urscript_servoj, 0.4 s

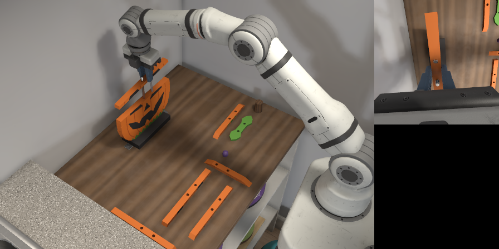R joints 4 48 61 -8 72 -85, 740 -79 235, -2 -13 -99, -99 11 0, 19. Torso joints 506. Base. Camera 106 820 1168, 32 -60 -73, -88 -48 0
servoj([0.0727, 0.8326, 1.0583, -0.1403, 1.2592, -1.4881])
rq_move(211)
set_torso([0.506])
set_base([0.000, 0.000, 0.0000])

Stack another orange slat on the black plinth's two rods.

servoj([-0.0477, 0.8817, 1.0416, -0.5222, 1.3455, -1.2577])
rq_move(234)
